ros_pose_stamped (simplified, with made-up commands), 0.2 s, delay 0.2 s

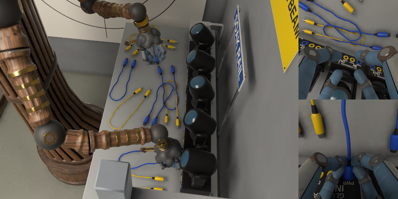R 705 -399 76, 30 0 -95, 66 72 21, 11, tips 0 -14 177, 15 3 178, 8 17 174, -13 -9 173. L 561 97 256, 34 -10 -93, -83 44 -35, 43, tips 0 32 179, 31 0 178, 0 -31 178, -31 0 179. Base. Camera 632 -954 1391, -5 57 -82, 99 12 2
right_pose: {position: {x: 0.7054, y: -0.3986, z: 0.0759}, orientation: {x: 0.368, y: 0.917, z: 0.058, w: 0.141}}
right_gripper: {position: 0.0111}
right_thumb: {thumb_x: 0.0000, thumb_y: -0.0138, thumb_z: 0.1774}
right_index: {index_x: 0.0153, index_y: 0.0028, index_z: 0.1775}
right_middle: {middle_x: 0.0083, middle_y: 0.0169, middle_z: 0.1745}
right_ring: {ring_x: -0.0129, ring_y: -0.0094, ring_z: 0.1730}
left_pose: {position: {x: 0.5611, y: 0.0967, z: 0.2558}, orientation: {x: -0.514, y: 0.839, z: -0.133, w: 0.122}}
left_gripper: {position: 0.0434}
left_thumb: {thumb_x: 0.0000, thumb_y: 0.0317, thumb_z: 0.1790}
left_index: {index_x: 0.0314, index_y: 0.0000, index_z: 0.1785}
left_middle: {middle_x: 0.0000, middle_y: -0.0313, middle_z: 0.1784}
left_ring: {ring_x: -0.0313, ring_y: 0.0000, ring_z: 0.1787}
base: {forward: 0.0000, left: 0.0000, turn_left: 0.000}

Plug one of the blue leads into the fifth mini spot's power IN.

right_pose: {position: {x: 0.7050, y: -0.3987, z: 0.0763}, orientation: {x: 0.368, y: 0.914, z: 0.064, w: 0.156}}
right_gripper: {position: 0.0292}
right_thumb: {thumb_x: 0.0000, thumb_y: -0.0260, thumb_z: 0.1787}
right_index: {index_x: 0.0263, index_y: -0.0002, index_z: 0.1787}
right_middle: {middle_x: 0.0040, middle_y: 0.0258, middle_z: 0.1790}
right_ring: {ring_x: -0.0265, ring_y: -0.0049, ring_z: 0.1787}
left_pose: {position: {x: 0.5636, y: 0.0966, z: 0.2547}, orientation: {x: -0.514, y: 0.839, z: -0.133, w: 0.121}}
left_gripper: {position: 0.0432}
left_thumb: {thumb_x: 0.0000, thumb_y: 0.0318, thumb_z: 0.1790}
left_index: {index_x: 0.0317, index_y: 0.0000, index_z: 0.1786}
left_middle: {middle_x: 0.0000, middle_y: -0.0317, middle_z: 0.1786}
left_ring: {ring_x: -0.0320, ring_y: 0.0000, ring_z: 0.1785}
base: {forward: 0.0009, left: -0.0001, turn_left: 0.002}
